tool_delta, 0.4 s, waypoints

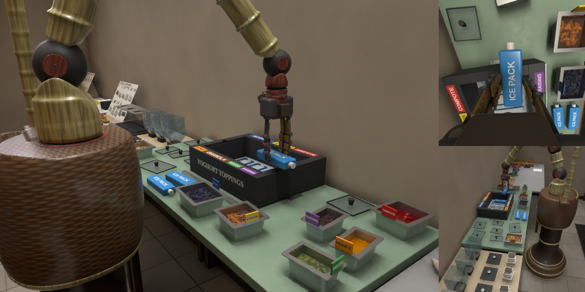R 168 335 1000, 1 100 0, -89 1 -45, 49. Base. Camera 491, -1 29 96, 100 3 0

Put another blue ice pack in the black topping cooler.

R441488500500499426487 B500500500
